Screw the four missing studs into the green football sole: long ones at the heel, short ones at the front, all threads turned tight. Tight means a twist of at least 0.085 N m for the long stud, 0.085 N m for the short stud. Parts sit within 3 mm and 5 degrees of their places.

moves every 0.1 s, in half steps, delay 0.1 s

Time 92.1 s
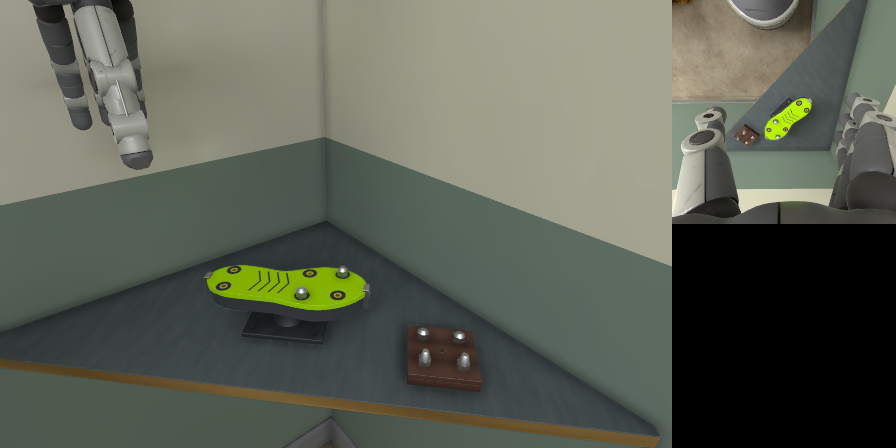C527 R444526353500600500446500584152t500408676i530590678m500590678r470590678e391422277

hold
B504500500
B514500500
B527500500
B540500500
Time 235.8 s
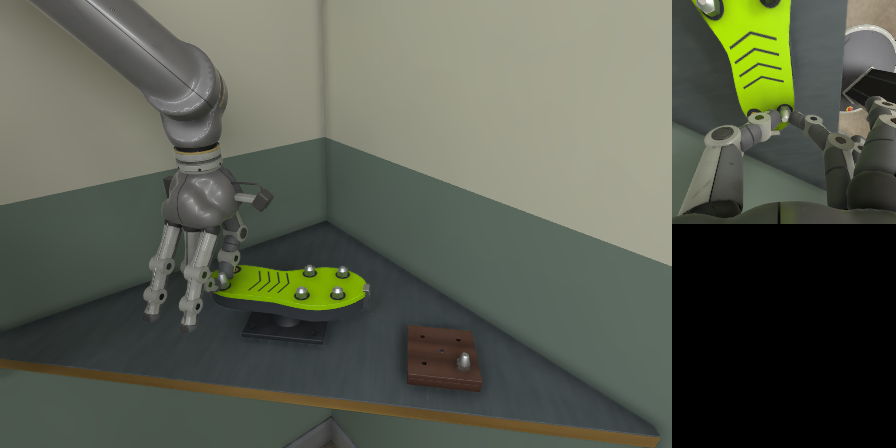C527 R454591380500600501464501407010t500483675i530610668m500516678r470610668e388453353

R505500496497478500500t500498500m500502500
R505498496498464501500t500497500m500503500
R503498498500444500500t500496500i500499500m500504500
R500500497500428500500r500499500
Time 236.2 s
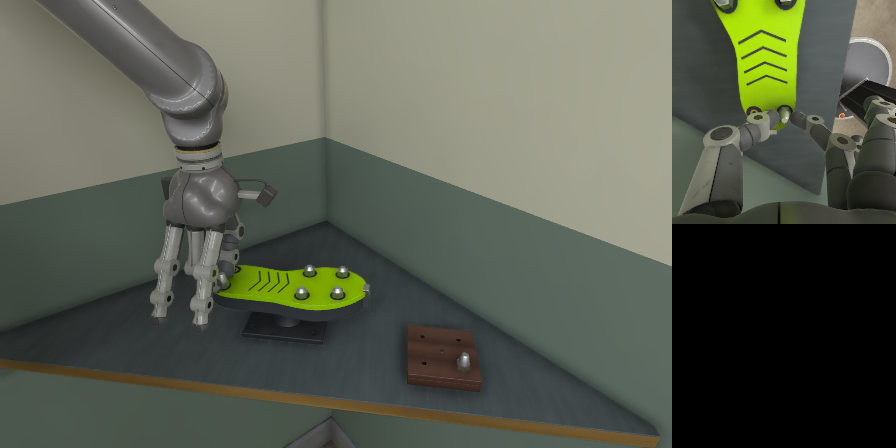C527 R454590379500600500485500401015t500481675i530608669m500520678r470610669e392449352

R499500498500420500500t500497500i500505497r500504497
R502500499500418500500t500497500i500510494r500509493
R502500499500420500500i500511492r500512491
R500500500500420500500i500510492r500510492
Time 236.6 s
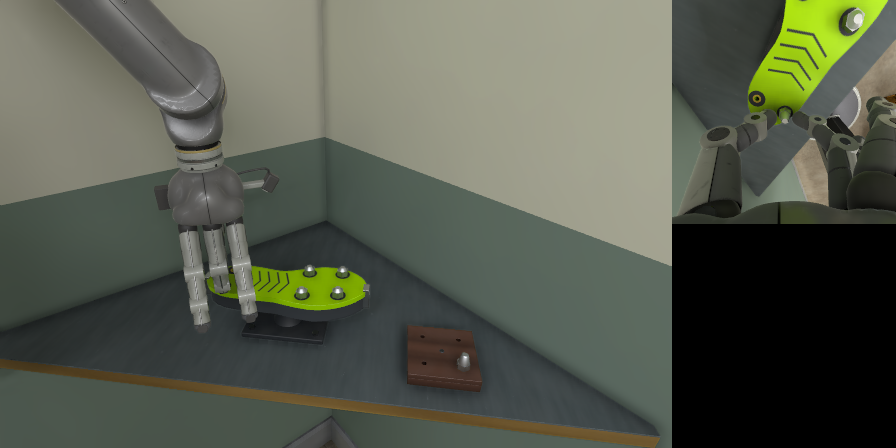C527 R454590379500600500545500411021t500477675i530615665m500522678r470615665e401444349

R499500498500420500500t500499501i500507494r500507494
R500500500500420500500i500505496
R502500499500418500500
R502498499500424500500r500501499e527488489
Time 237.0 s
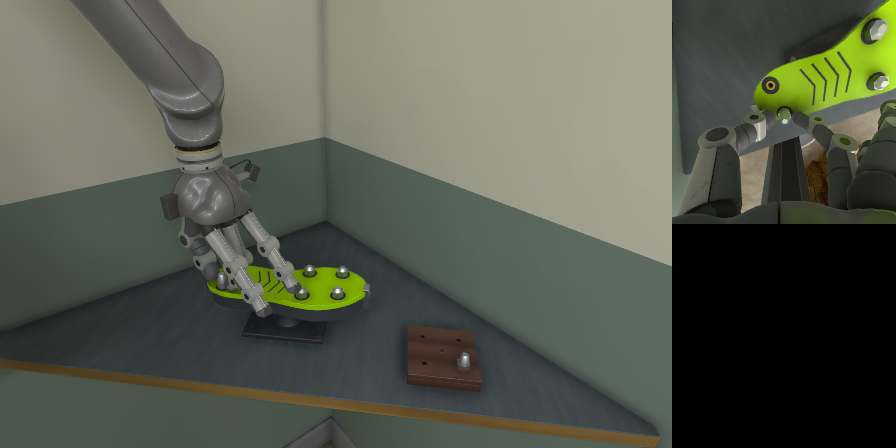C527 R454590379500600500589500455023t500476676i530624658m500522678r470624658e409440345

R500498500500454500500
hold
hold
hold
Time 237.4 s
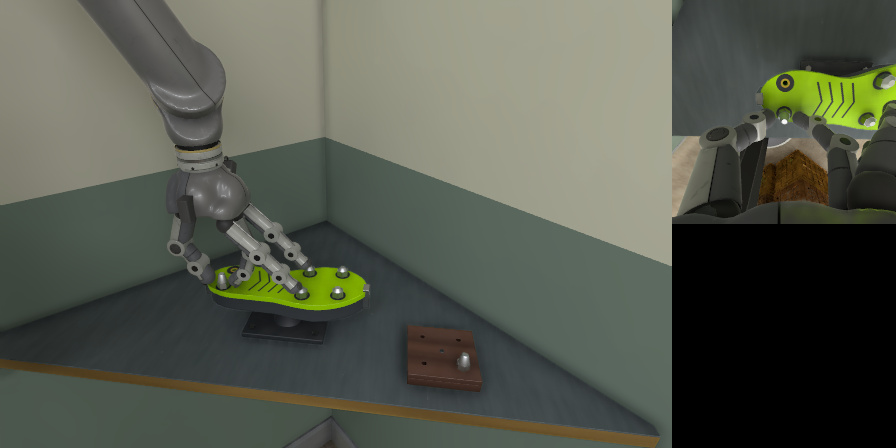C527 R454590379500600500598500482023t500476676i530624657m500522678r470624657e411439345

Rt500506500m500495500
R499502498
Rt500506500m500495500
R500500500500502500500t500506500m500495500
R500500500t500506500m500501500
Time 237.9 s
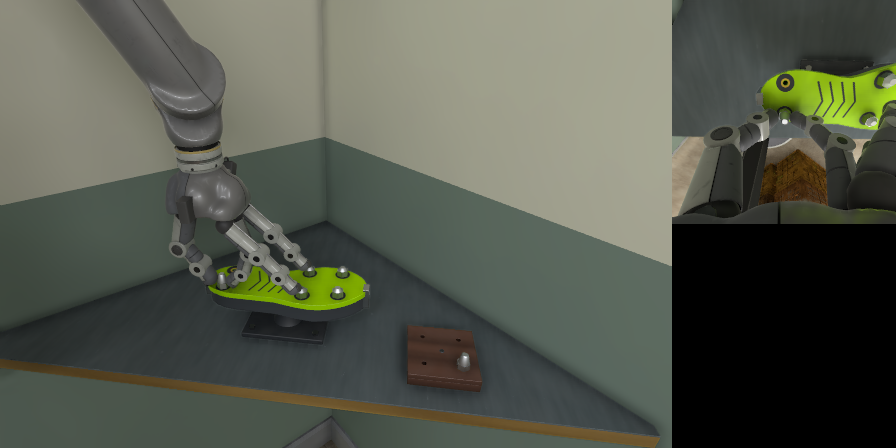C527 R454590379500600500598500481013t500481676i530624657m500518678r470624657e411439345

R500502500500502500500t500501499m500498499
R500504500500506500500t500505498i500498502m500491497r500498502
R502506499500508500500t500508496i500493506m500484494r500493506
R502508499500506500500t500511495i500493506m500481492r500493506
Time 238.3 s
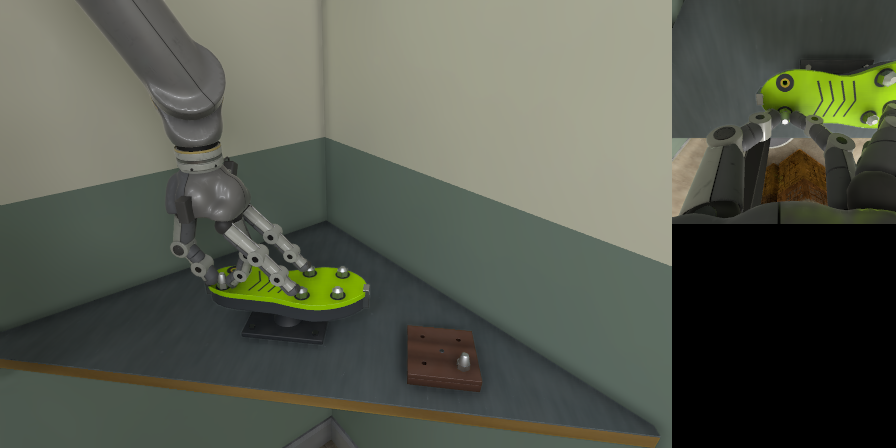C527 R454590379500600500598500478010t500483676i530623658m500517678r470624658e411439345

R500510500500510500500i500492506r500492506
R500510500500530500500i500492506r500492506
R500508500500552500500i500492506m500483493r500492506
R500508500497562500500i500492505r500492505
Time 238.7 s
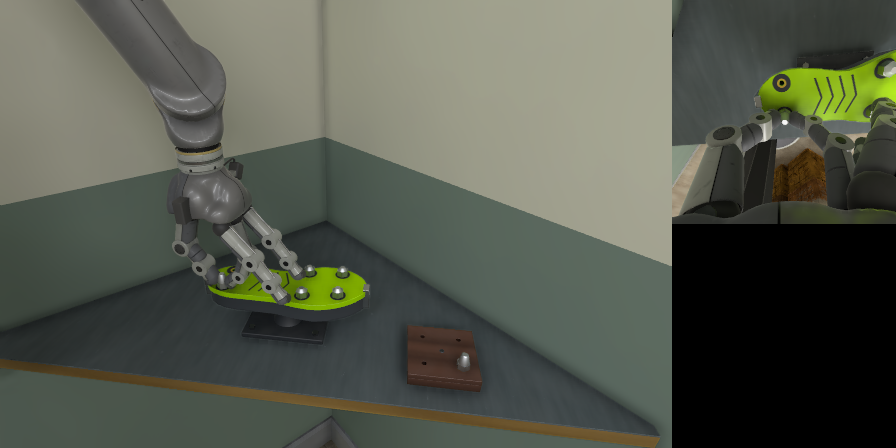C527 R454591379500600501592501462008t500484675i530613666m500516677r470613666e408440346

R500508500497560500500i500492505m500483494r500492505
R500508500500538500500t500506498i500494504m500489496r500494504
Rt500503499i500496502m500492498r500496502
R499510498500504500500i500501499r500501499
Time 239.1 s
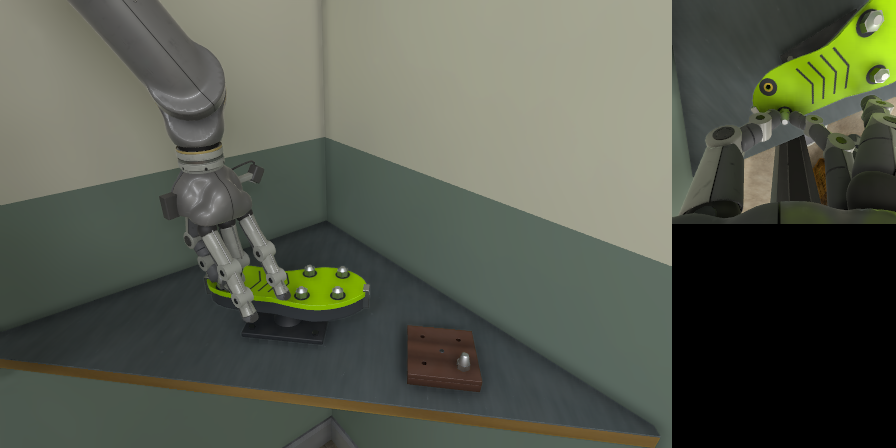C527 R454591379500600500574500433010t500484675i530605672m500517678r470605672e405442348

Rt500504499i500505497r500505497
R499508498t500503499i500504497m500493498r500504497
R500504500t500501500i500499501m500498500r500499501
R500498500t500499500i500496503m500501500r500496502
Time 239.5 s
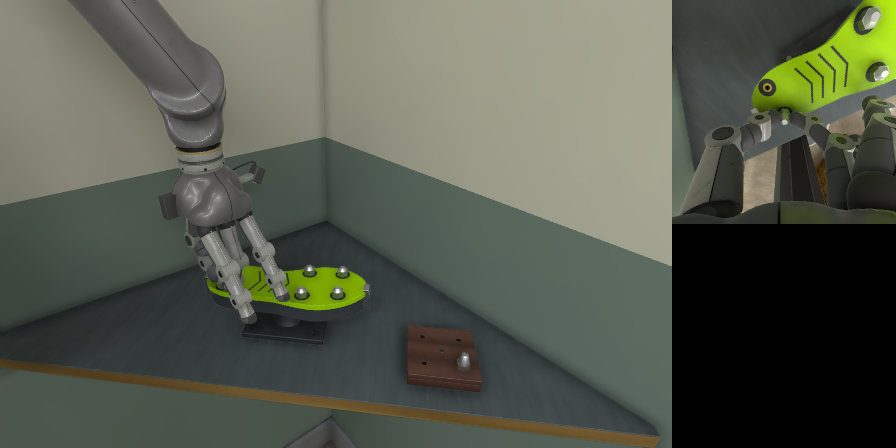C527 R454591379500600500574500433011t500483675i530607670m500517678r470607670e404442348

R502486499t500498500m500502500
R506474498t500496500i500497501m500503500
R521470491t500493500i500504497m500506500r500504498
R539474485t500493500i500512492m500505500r500512492
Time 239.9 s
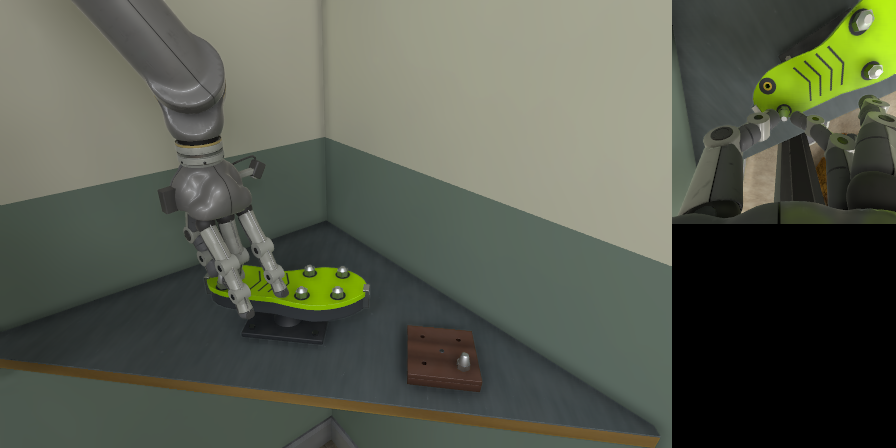C527 R455586379500600500574500432017t500480675i530603673m500520678r470604672e404439345

R558482481500494500500i500516489r500515490
R570490480500486500500i500514490r500514490
R582496476500472500500t500498500i500509492r500510493
R591500471500458500500i500505495r500505495
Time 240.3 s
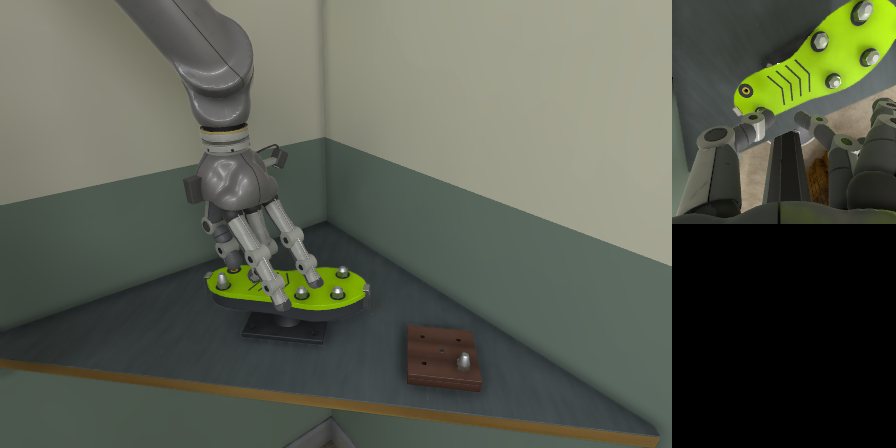C527 R469583375500600500579500439026t500474675i530620661m500524678r470621661e415438344

R597500469500442500500i500503497
R600500467500428500500r500503497
R599500468500414500500i500502499r500503497
R596500468500406497500r500503497
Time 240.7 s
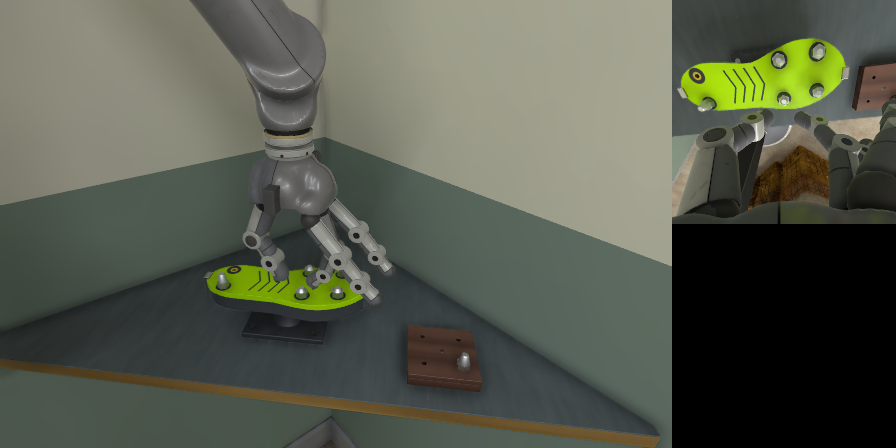C527 R491583367499600500599501484027t500473675i530624657m500524678r470620661e435439340

R596498468502404499500r500503497e578508471
R597498469500402500500r500503497e579512468
R597500469500402500500r500506495e579514462
R596500468502404499500
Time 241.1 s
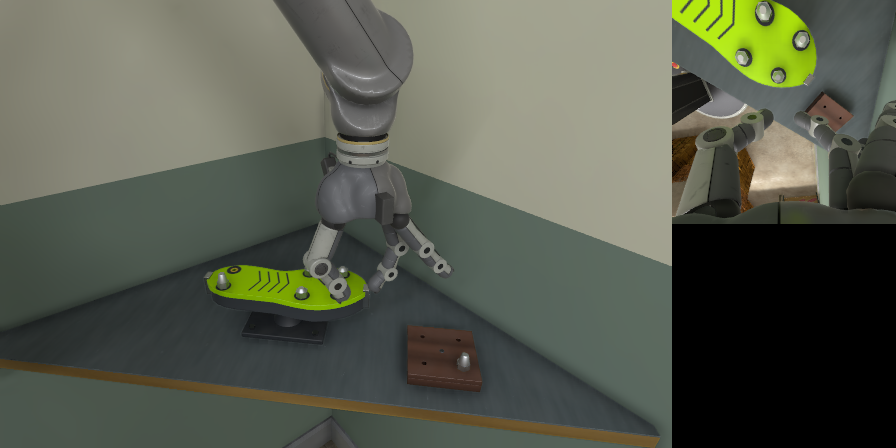C527 R512583361500600500583501556028t500473675i530625657m500524678r470618663e453442333

R594500469502404499500r500505496
R593502470500402500500r500503497
R585516473500408500500
R575532476502418499500
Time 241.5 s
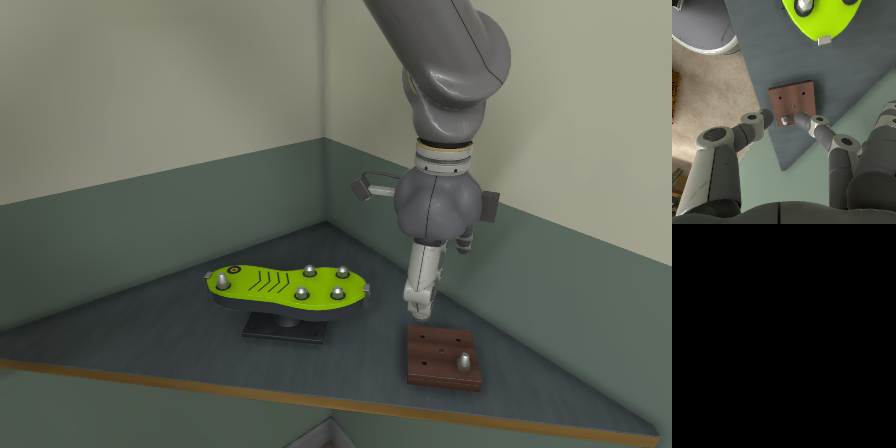C527 R533584354499600500522501598028t500473675i530625657m500524678r470624658e470448323

R551544484502430499500
R524552492500444497500
R508548497500462497500
R503536500502476499500
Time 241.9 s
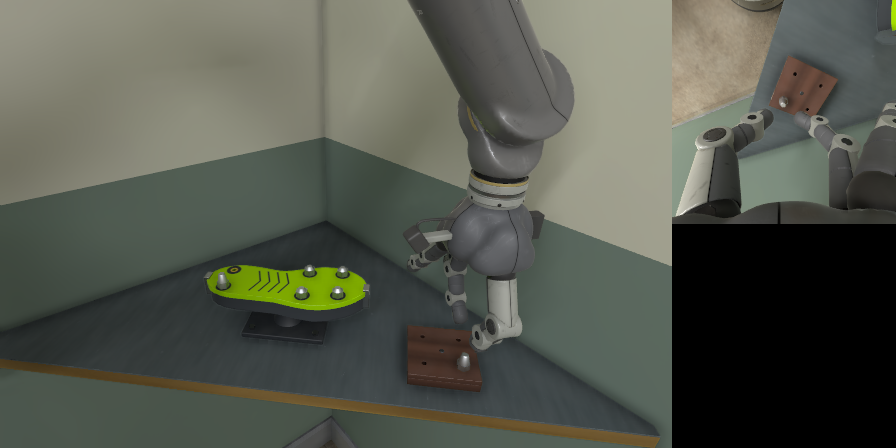C527 R542594351499600500472500596028t500473675i530625657m500524678r470625657e481456319

R500522500502488499500
R500512500
R498506501
R500504500
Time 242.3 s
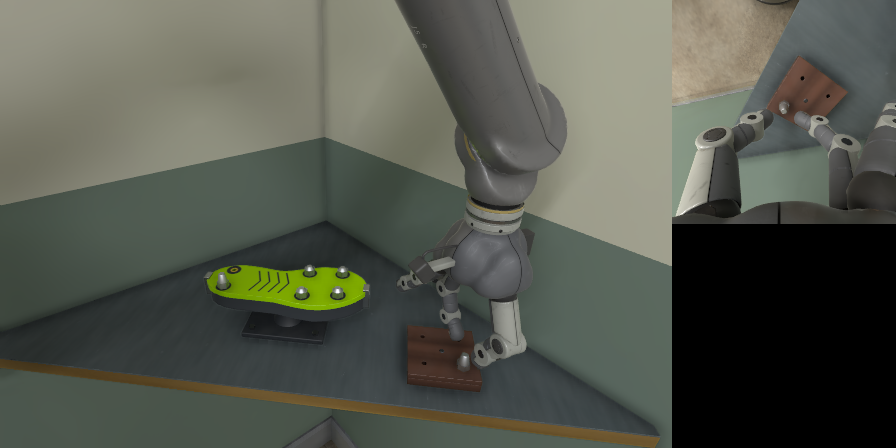C527 R543599351500600500465500594028t500473675i530625657m500524678r470625657e482458319

hold
hold
hold
R500508500
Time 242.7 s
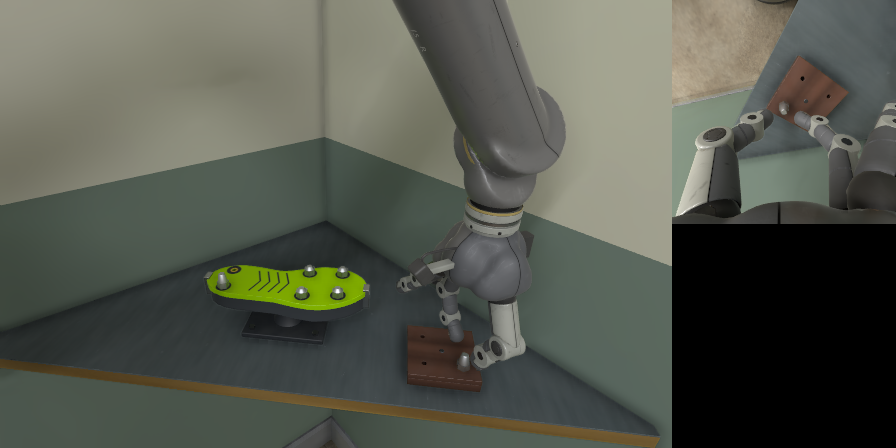C527 R543599351500600500465500594028t500473675i530625657m500524678r470625657e482458319

R500516500
R500520500
R500520500
R500516500
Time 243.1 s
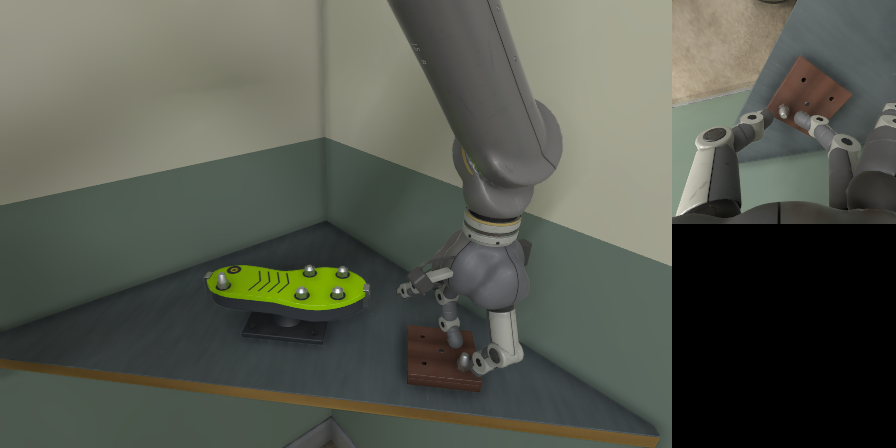C527 R543603351500600500465500594028t500473675i530625657m500524678r470625657e484461320

R500514500
R499510498
hold
R500500500
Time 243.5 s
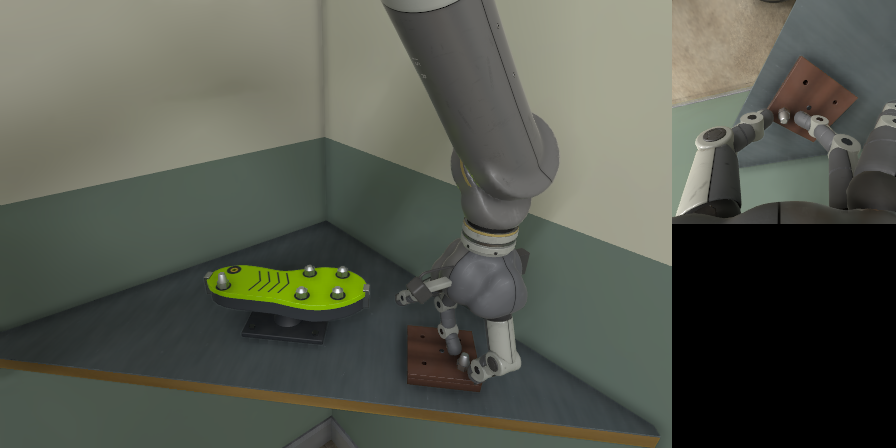C527 R543605350500600500465500594028t500473675i530625657m500524678r470625657e485462320

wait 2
Rt500503500m500496500
Rt500504500m500495500
Rm500495500
Rt500504501m500495500
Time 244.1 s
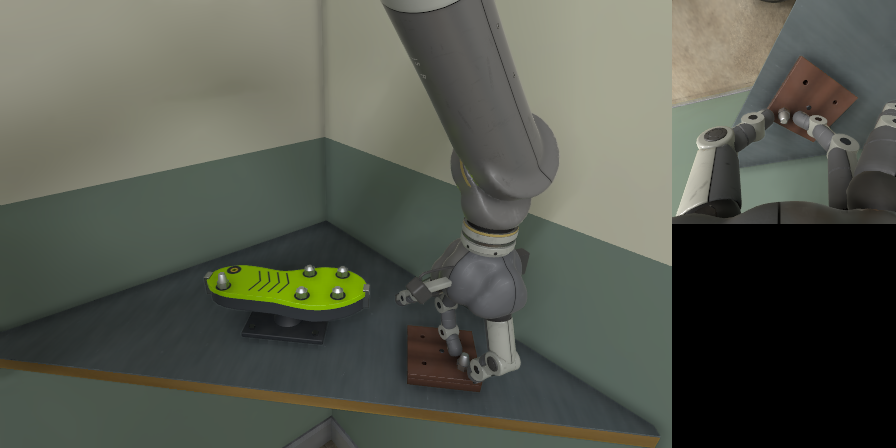C527 R543605350500600500465500594021t500476675i530625657m500521678r470625657e485462320

Rt500504501m500495500
Rt500504500m500495500
Rt500506500m500495500
Rt500506500m500498500
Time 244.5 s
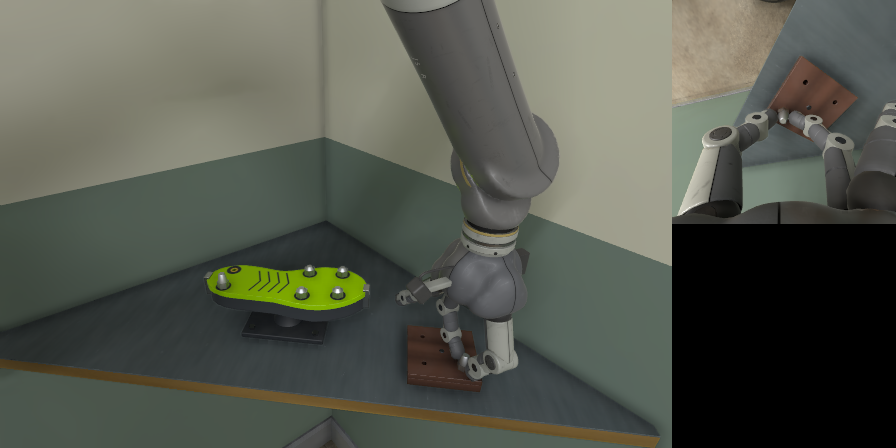C527 R543605351500600500465500594012t500480676i530625657m500516678r470625657e484462320

Rt500502499m500497498
Rt500502498i500497503m500494497r500495504
Ri500495505r500493506
Rt500504499i500494505m500493498r500493506
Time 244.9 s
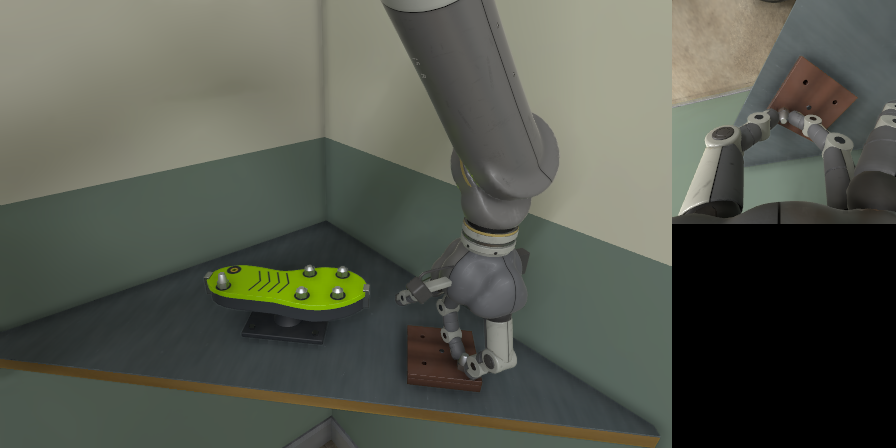C527 R543605350500600500465500594010t500481676i530624658m500515678r470622659e485462320

Ri500495504r500493506
Rr500493505
hold
hold
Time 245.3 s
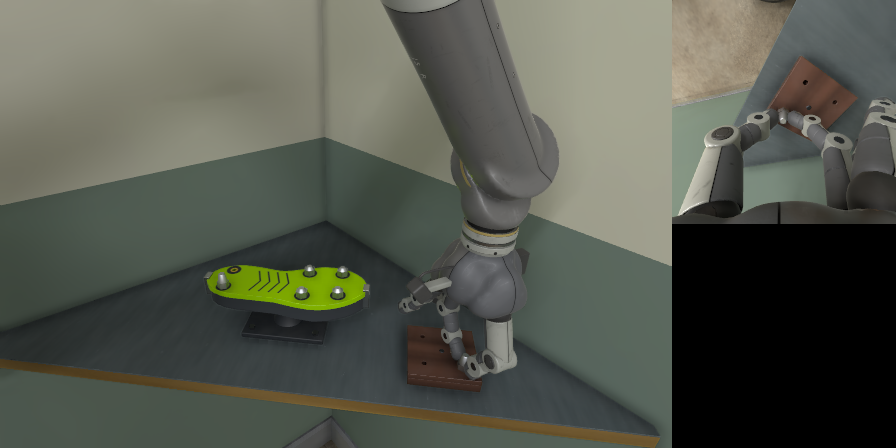C527 R543605350500600500465500594010t500481676i530614666m500515678r470613666e484462320

R500498500i500503498r500498501
R500492500
R500484500
R500478500
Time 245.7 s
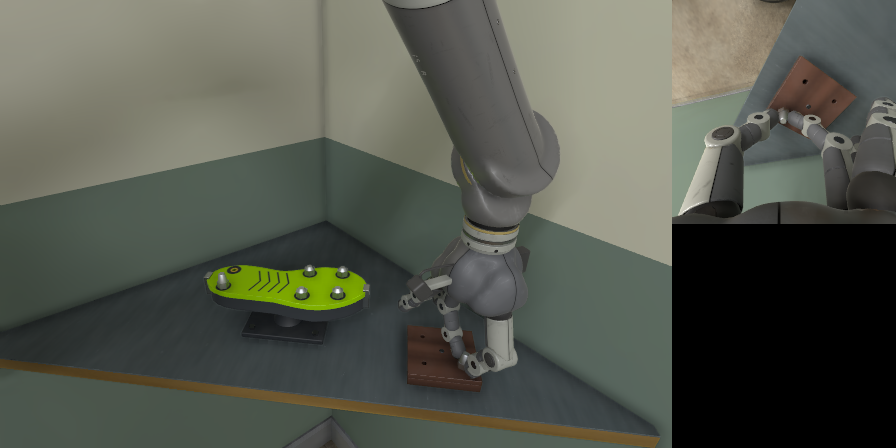C527 R543603351500600500465500594010t500481676i530616664m500515678r470610668e484461320

R498472501500496500500e487482502
R500464500498492501500
R500454500498488501500
R500448500500482500500
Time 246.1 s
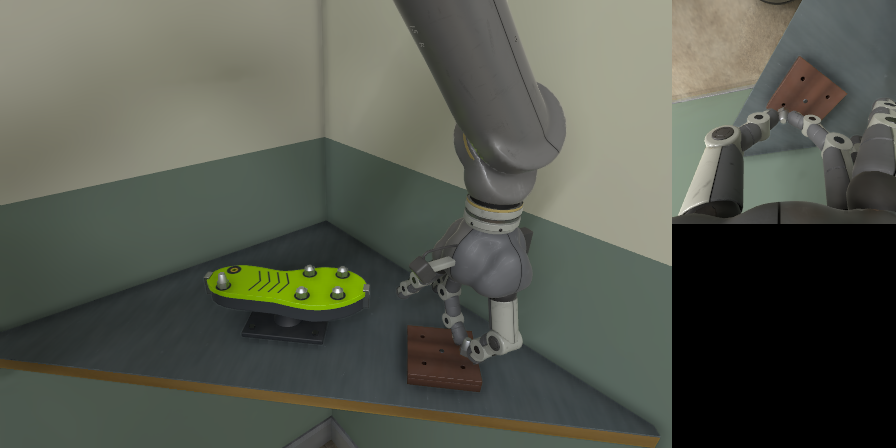C527 R543595351500600500460500591010t500481676i530617664m500515678r470610668e481456319

R494440502500476500500
R482438506500470500500
R462448516500462500500
R442462526498456501500
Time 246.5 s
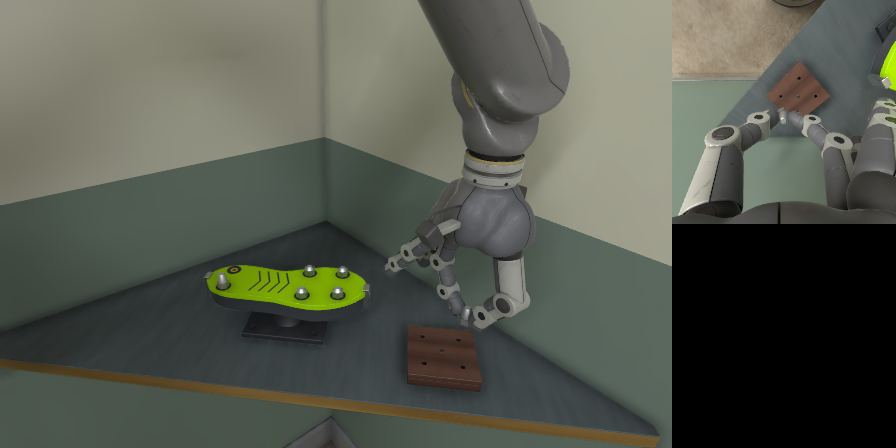C527 R538583352501600500439500579010t500481676i530617664m500515678r470610668e475447315

R424478535498450501500
R413492541500446500500
R409500542500444500500
R407500543498444501500
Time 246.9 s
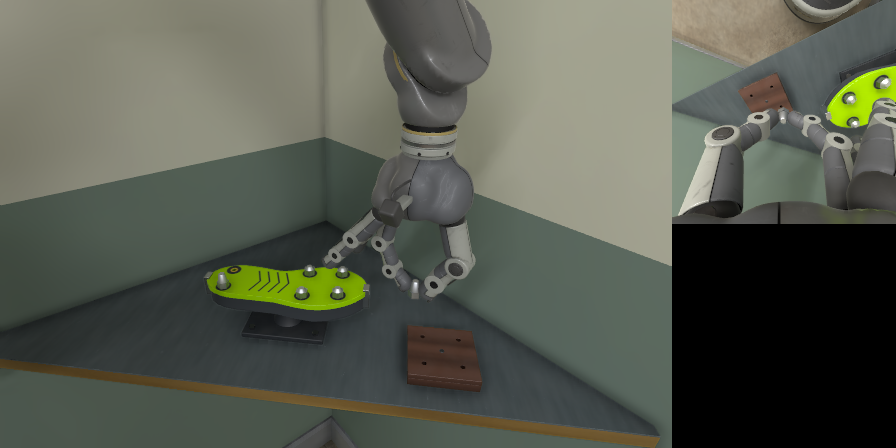C527 R520580361501600500412501548010t500481676i530617664m500515678r470610668e468440315

R405500544500444503500
R405500544501444502500
R405500544500444500500
R404500542500444500500
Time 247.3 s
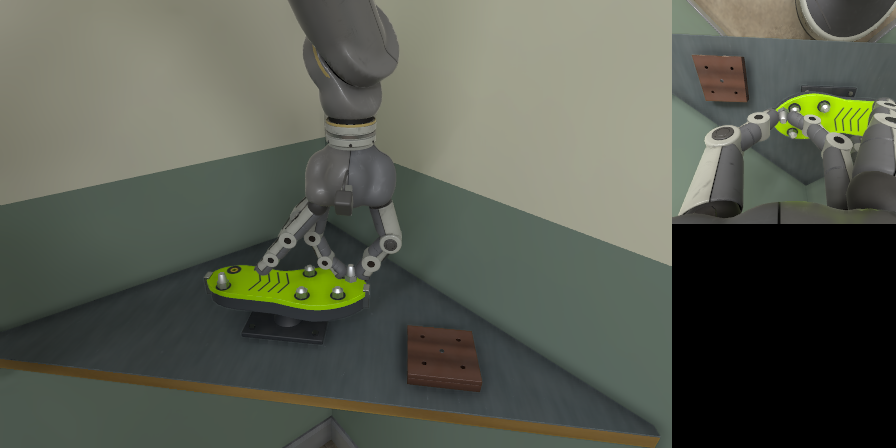C527 R499580371501600500400501506010t500481676i530617664m500515678r470610668e461437317

R405500544500444503500e470490517
R407500543500446503500e470494520
R406500541500450500500e474496519
R409500542500454500500e477496520
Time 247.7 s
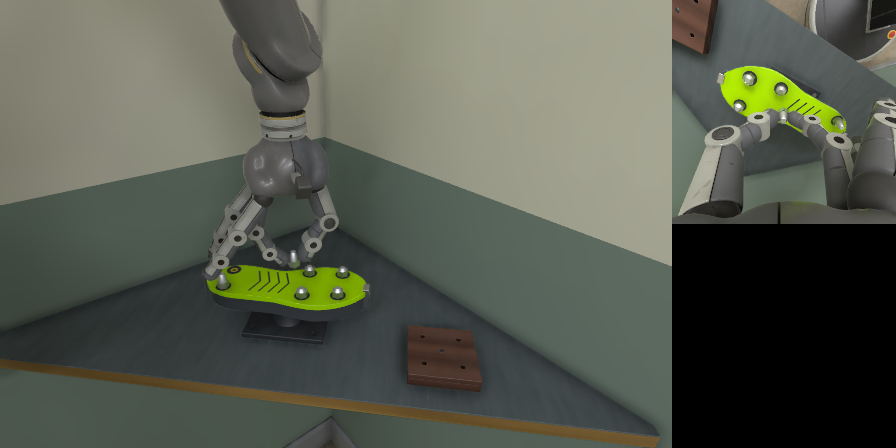C527 R477580380500600500407500464010t500481676i530617664m500515678r470610668e455435321

R416500538501460502500
R425502534501466502500
R438506527501474502500
R451512522500480500500
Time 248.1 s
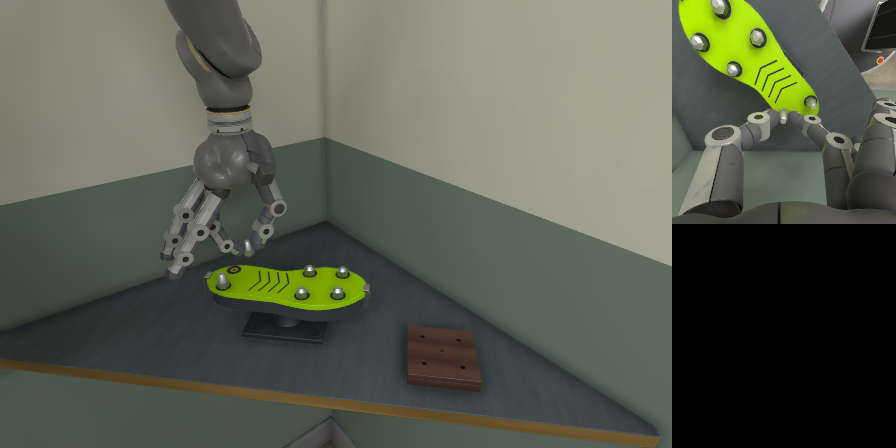C527 R461581388500600500420500440010t500481676i530617664m500515678r470610668e451435326

R468518514500486500500
R486518508501492502500
R497514502
R500510500500500500500
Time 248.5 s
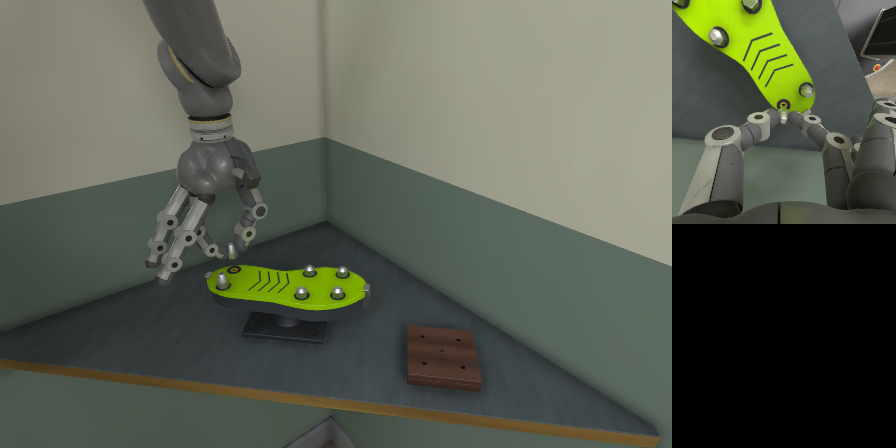C527 R456584390500600500424500435010t500481676i530617664m500515678r470610668e451437329

hold
R500502500
hold
hold
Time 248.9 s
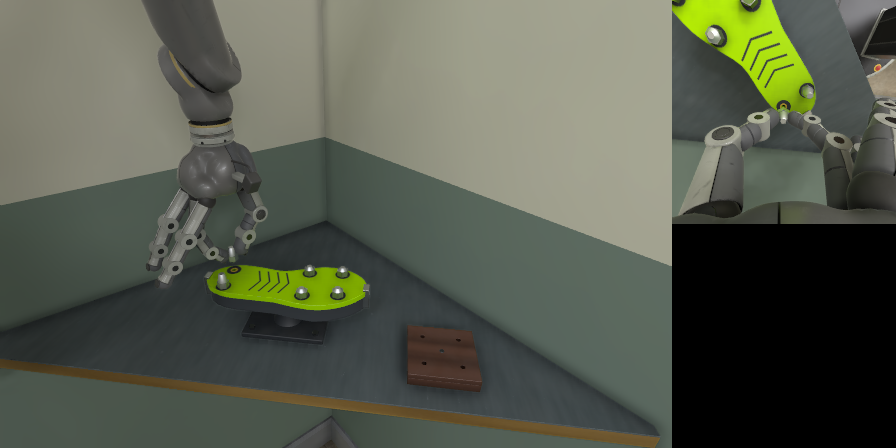C527 R456585390500600500424500435010t500481676i530617664m500515678r470610668e451438330

hold
hold
R500506500
R500510500
R500512500
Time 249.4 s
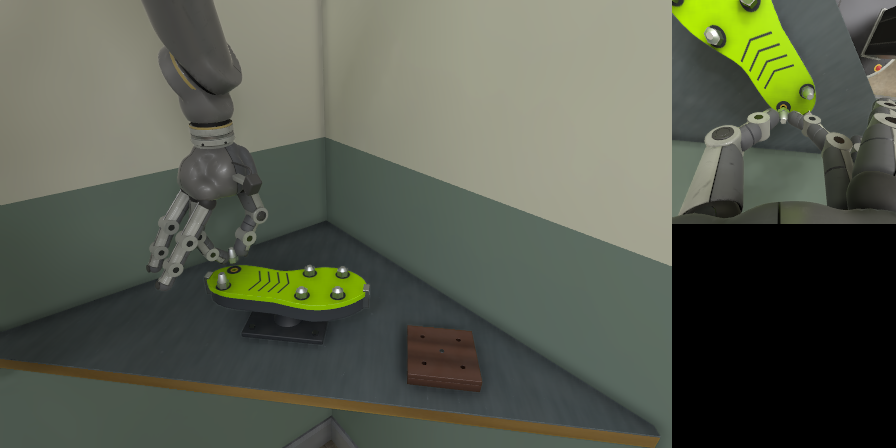C527 R456586390500600500424500435010t500481676i530617664m500515678r470610668e451438331

R500512500t500504498m500495498
R499512498
R500510500
R500508500
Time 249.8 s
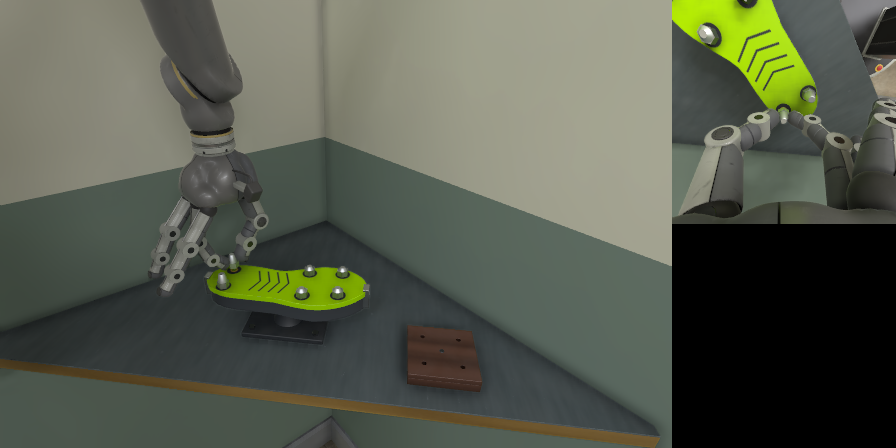C527 R456589390500600500424500435010t500482676i530617664m500515678r470610668e451440332

hold
R502502499
R502502499
hold
hold
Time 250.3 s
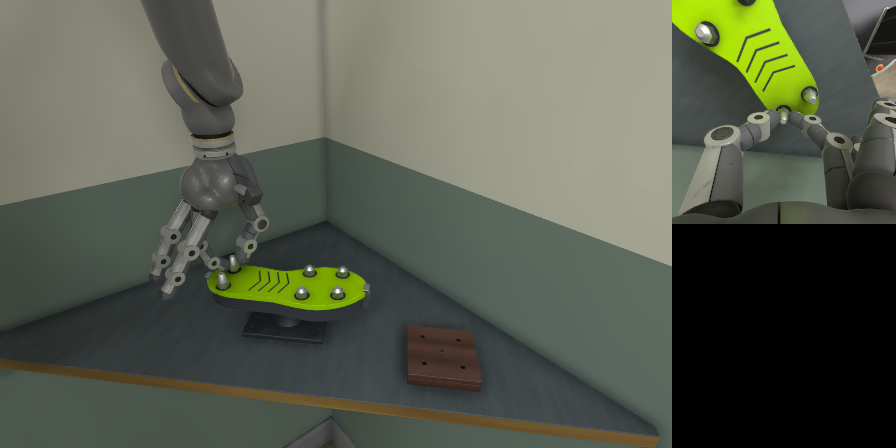C527 R456590390500600500424500435010t500482676i530617664m500515678r470610668e452440333

R500502500500516500500
R500502500500534500500
R500502500500554500500
R502502499500572500500
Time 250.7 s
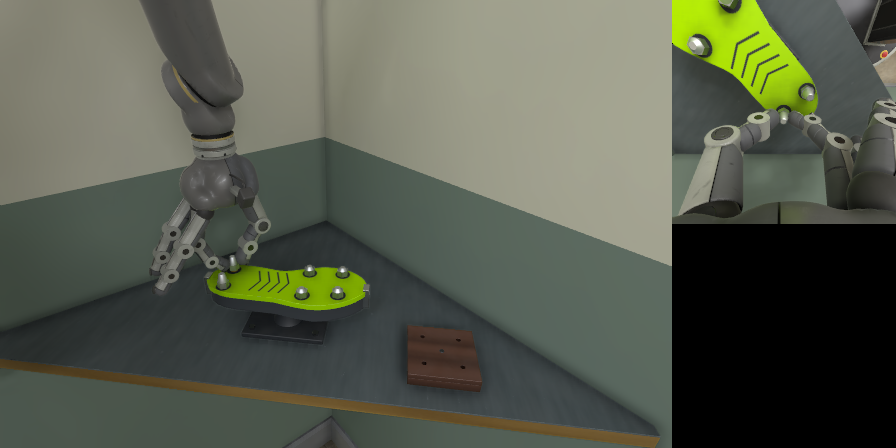C527 R456590390500600500410500455010t500482676i530617664m500515678r470610668e450440334

R502504499500590500500
R502504499500602500500e460496520
R500504500500604500500
R499504498499606498500
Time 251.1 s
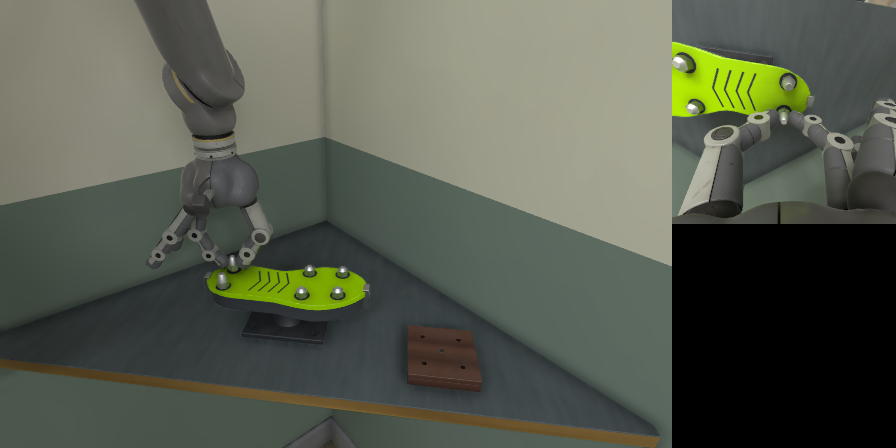C527 R456590391500600501404500527010t500482675i530617664m500515678r470610668e442439337

R500502497500606500500
R499504498500606500500
R499504498498606501500
R499502498498606501500
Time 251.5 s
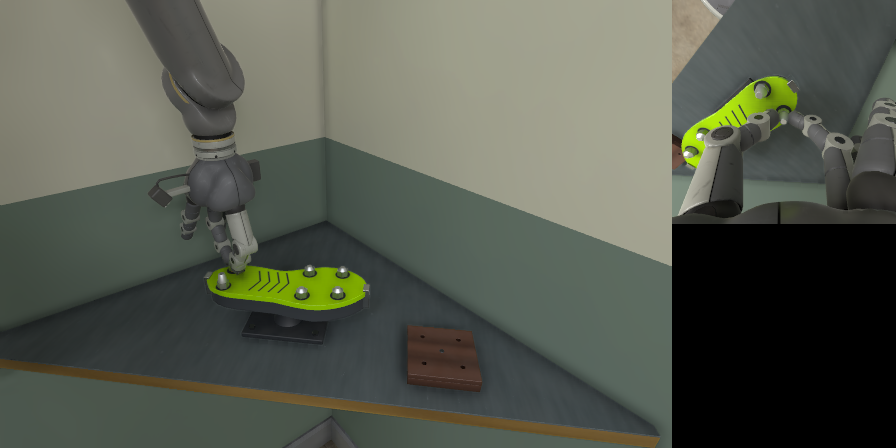C527 R456590391500600500454500589010t500482675i530617664m500515678r470610668e434439340

R499502498500606500500
R499504498500606500500e454506519
R499504498500606500500
R499502498500606500500
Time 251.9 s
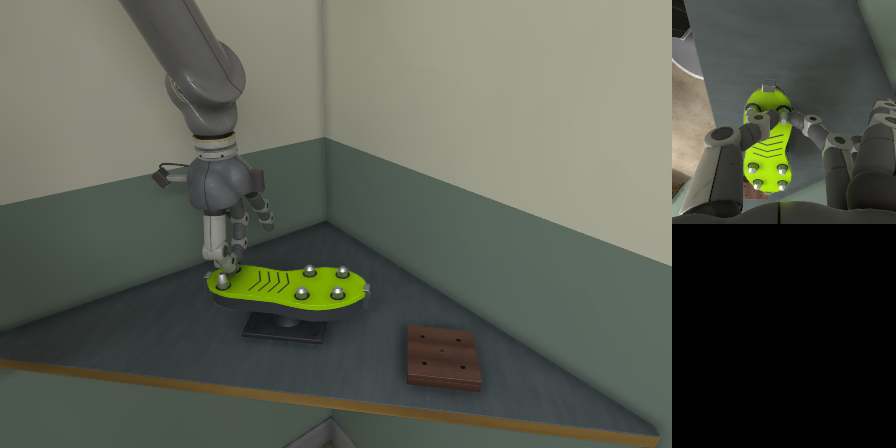C527 R457590390500600500533500594010t500482675i530617664m500515678r470610668e425439344

R499502498500606500500
R497504500500606500500
R497502500500604500500
R497502500500606500500
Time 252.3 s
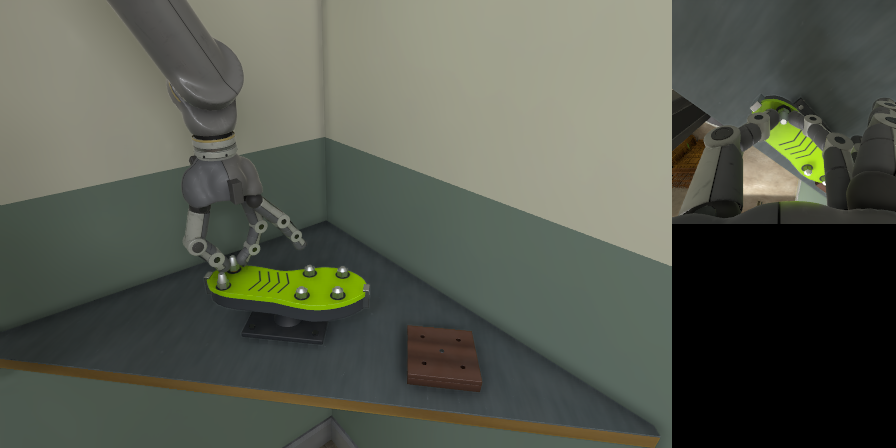C527 R456590390500600500591500541010t500482675i530617664m500515678r470610668e416441347

R497504500500606500500
R498502501500604500500e447522520
R498502501500604500500
R498502501500604500500
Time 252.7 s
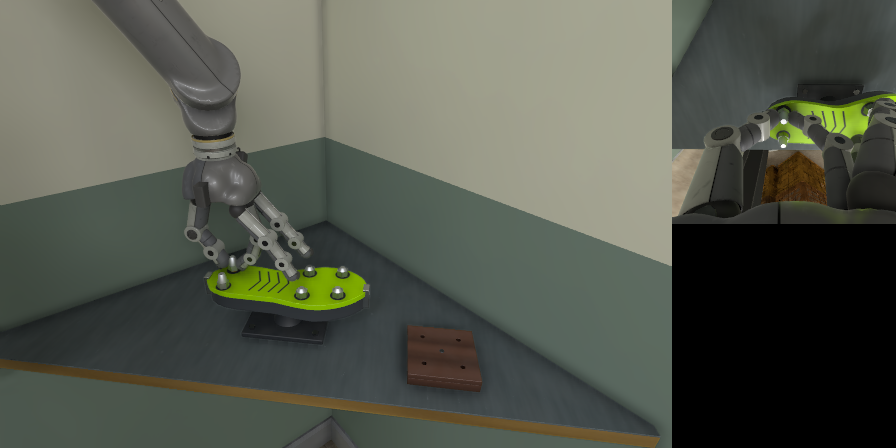C527 R456590390500600500592500461010t500482675i530617664m500515678r470610668e405445351

R498502501500606500500
R498502501500606500500
R500500500500606500500
R500498500500604500500e448538517
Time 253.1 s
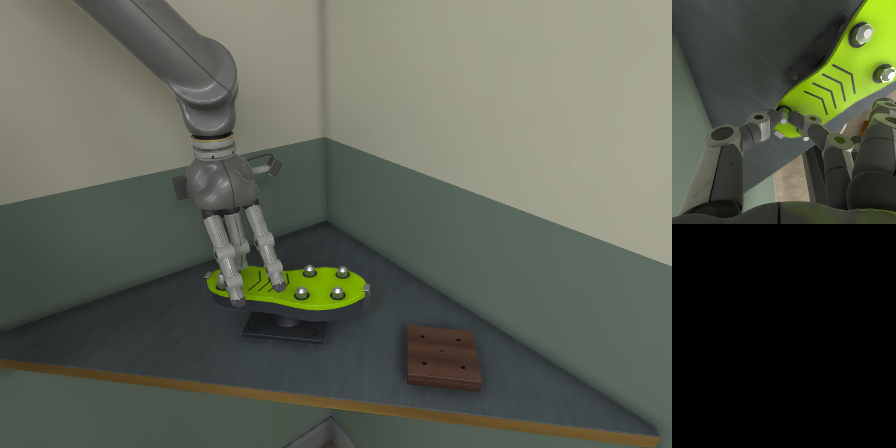C527 R456590390500600500535500406010t500482675i530617664m500515678r470610668e395452355

R500498500500604500500
R498500501500596500500
R500500500500558500500
R500500500502518499500
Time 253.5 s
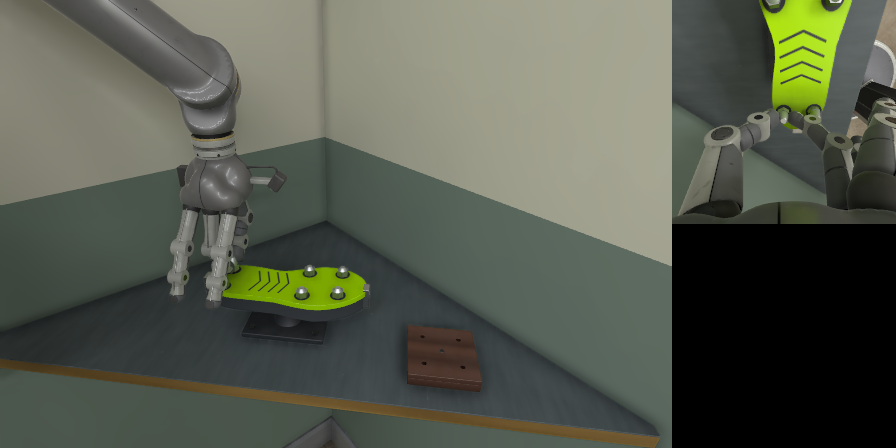C527 R456590390500600500470500405010t500482676i530617664m500515678r470610668e386459358

hold
R500500500
R500500500498500501500t500503499m500496499
R500496500498498501500t500501500m500498500
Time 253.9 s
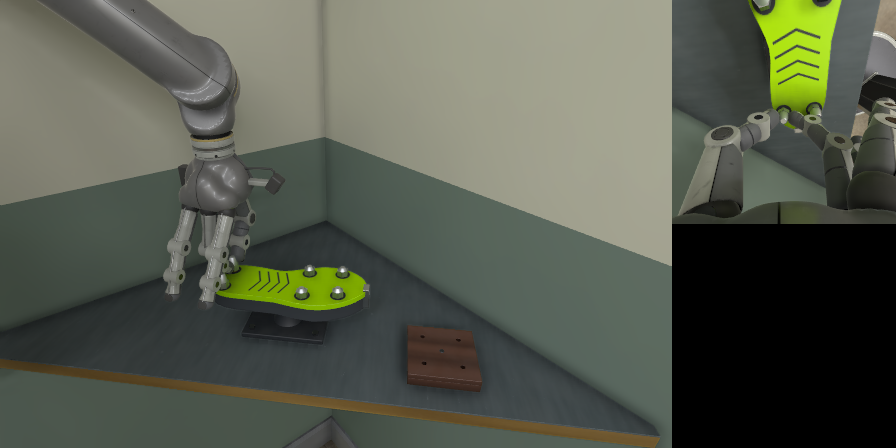C527 R456590390500600500469500405010t500482676i530617664m500515678r470610668e386459358

R500492500500492500500t500499500m500501500
R500490500502478499500t500498500m500502500
R500492500500464500500t500496500m500503500
R502498499500446500500t500494500i500501499m500506500r500502499
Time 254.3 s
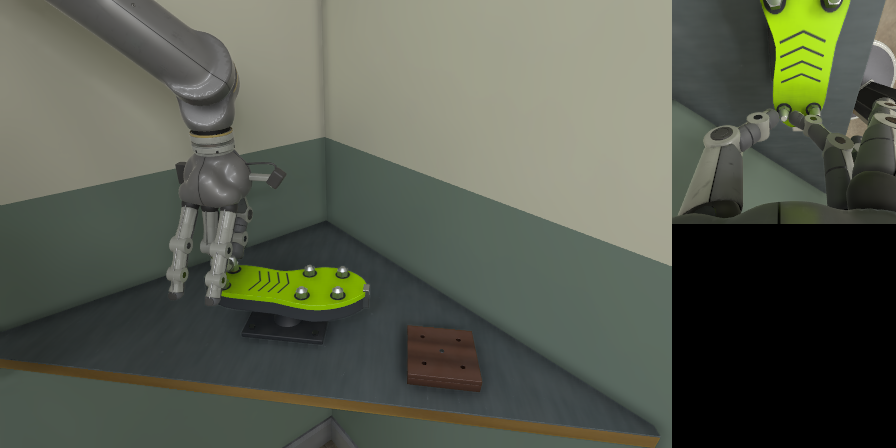C527 R456588390500600500485500401014t500480676i530617664m500517679r470610668e388456356

R500500500500428500500t500496500i500504496r500508495
R502502499500412500500i500506495r500510493
R500504500500402500500t500499500i500506495r500509493
R500504500500398500500r500506495
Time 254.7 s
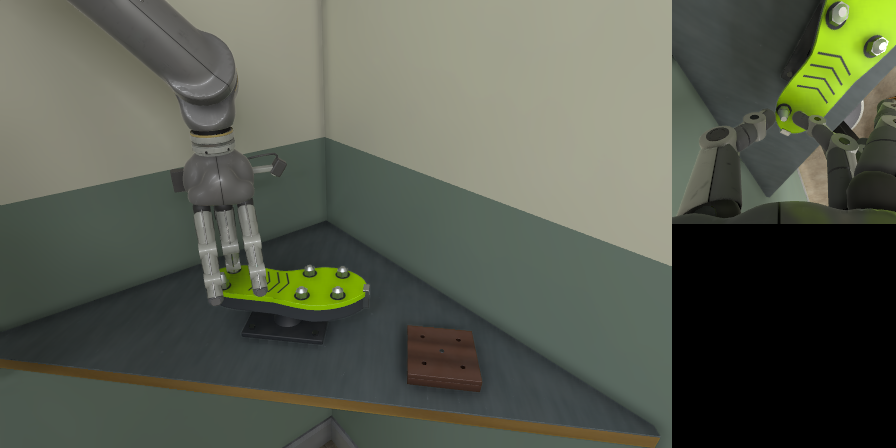C527 R456589390500600500549500413023t500476676i530623659m500522679r470620661e397450353

R500504500500396500500i500501499r500504496e546476488
R502506499500396500500i500502498
R502506499500396500500r500502498
R500504500500398500500r500505496
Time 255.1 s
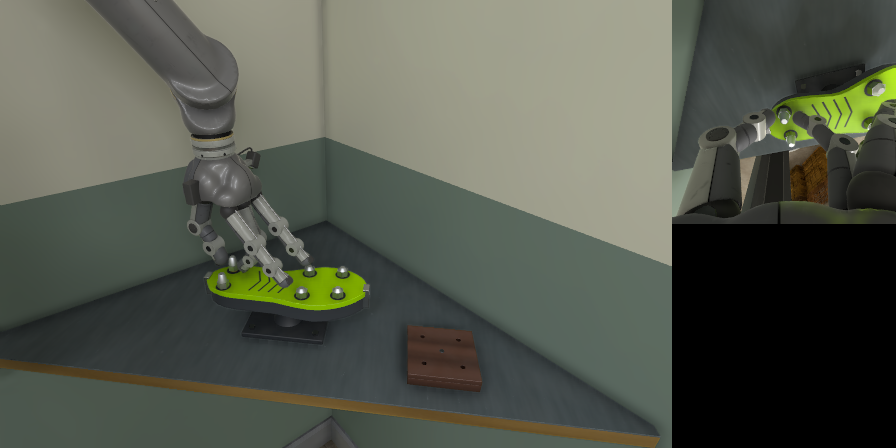C527 R456590390501600500597499476023t500476676i530622659m500522679r470621661e407445350

R500500500498398501500i500503497
R500498500498398501500r500502498
R502498499501398502500
R500498497501396502500e540488483
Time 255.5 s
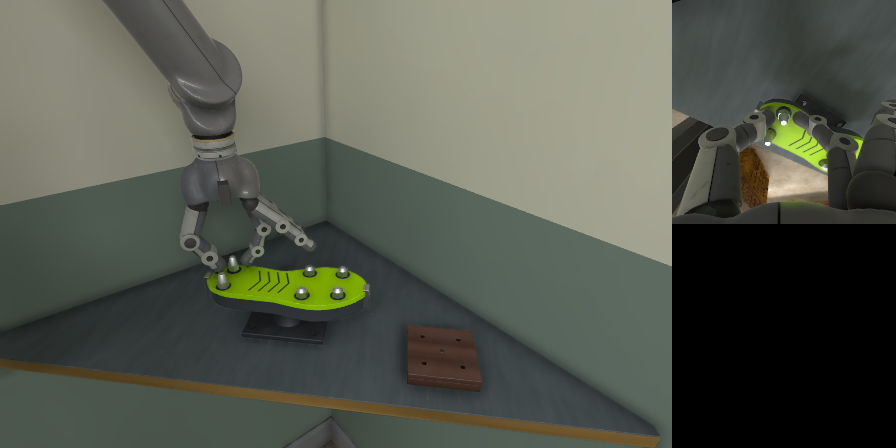C527 R456590391500600500585500553023t500476676i530622659m500522679r470624657e418441346

R499496498500396500500
R498496501500398500500
R501496502500398500500
R502500499500398500500
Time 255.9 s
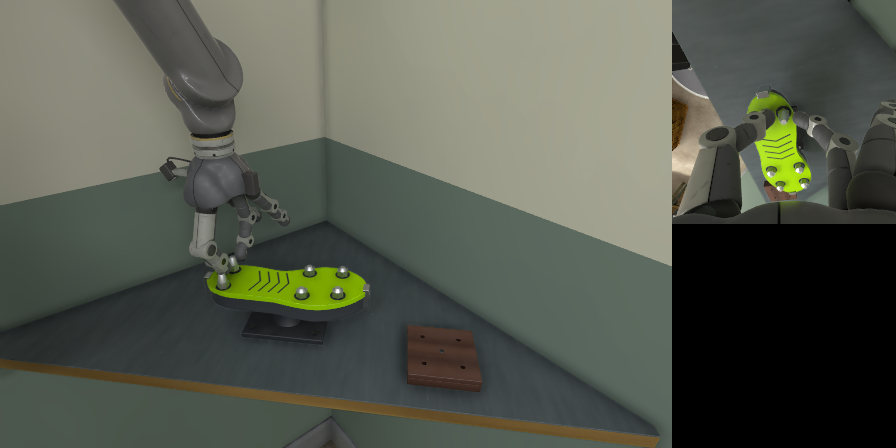C527 R456589391500600500520500598023t500476676i530622659m500522679r470624657e426439343

R500502500500398500500
R500504500500398500500
R500504500500398500500
R499502498500396500500
